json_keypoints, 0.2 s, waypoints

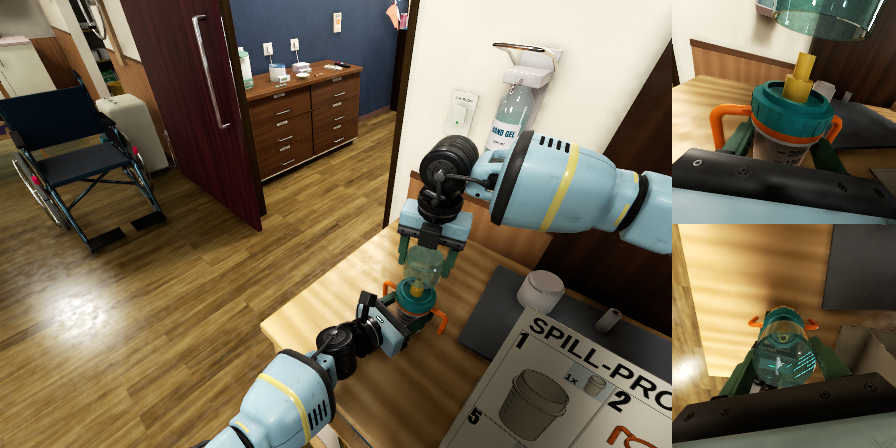R 533 -234 195, -1 0 -100, -55 -84 0, 71. L 536 -238 62, 45 -89 -10, -89 -46 1, 65. Base. Camera 155 -12 621, 77 -11 -63, -14 -99 0
{"right": {"points": [534.3, -234.6, 315.3, 557.8, -196.1, 195.2, 508.1, -272.3, 195.5]}, "left": {"points": [481.3, -132.1, 74.6, 497.9, -257.8, 62.6, 573.6, -218.9, 61.9]}, "base": [0.0, 0.0, 0.000]}

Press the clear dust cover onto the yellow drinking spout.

{"right": {"points": [533.9, -234.9, 282.3, 557.4, -196.6, 162.4, 508.4, -271.7, 162.3]}, "left": {"points": [481.3, -132.3, 73.9, 502.1, -255.7, 61.6, 569.2, -221.3, 60.8]}, "base": [0.0, 0.1, 0.000]}
